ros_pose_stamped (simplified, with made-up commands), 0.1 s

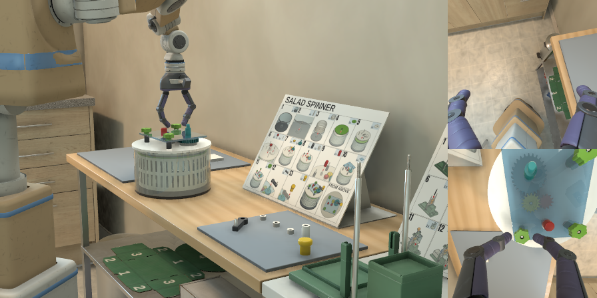R 506 -227 185, 0 1 -100, -76 65 0, 36, tips 0 -27 146, 0 26 147. L 419 273 251, 34 30 -89, 67 -74 0, 126, tips 0 95 133, 0 -94 134. Base. Camera -1197 -1069 500, 91 37 -21, 37 -93 -1
right_pose: {position: {x: 0.5060, y: -0.2270, z: 0.1845}, orientation: {x: -0.420, y: 0.907, z: 0.002, w: 0.002}}
right_gripper: {position: 0.0358}
right_thumb: {thumb_x: 0.0000, thumb_y: -0.0265, thumb_z: 0.1456}
right_index: {index_x: 0.0000, index_y: 0.0259, index_z: 0.1468}
left_pose: {position: {x: 0.4195, y: 0.2726, z: 0.2509}, orientation: {x: -0.907, y: -0.350, z: -0.219, w: 0.084}}
left_gripper: {position: 0.1261}
left_thumb: {thumb_x: 0.0000, thumb_y: 0.0949, thumb_z: 0.1326}
left_index: {index_x: 0.0000, index_y: -0.0936, index_z: 0.1338}
base: {forward: 0.0000, left: 0.0000, turn_left: 0.000}

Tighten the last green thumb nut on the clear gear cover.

right_pose: {position: {x: 0.5058, y: -0.2273, z: 0.1844}, orientation: {x: -0.632, y: 0.775, z: -0.002, w: 0.001}}
right_gripper: {position: 0.0357}
right_thumb: {thumb_x: 0.0000, thumb_y: -0.0261, thumb_z: 0.1465}
right_index: {index_x: 0.0000, index_y: 0.0262, index_z: 0.1467}
left_pose: {position: {x: 0.4195, y: 0.2729, z: 0.2508}, orientation: {x: -0.907, y: -0.350, z: -0.219, w: 0.084}}
left_index: {index_x: 0.0000, index_y: -0.0946, index_z: 0.1331}
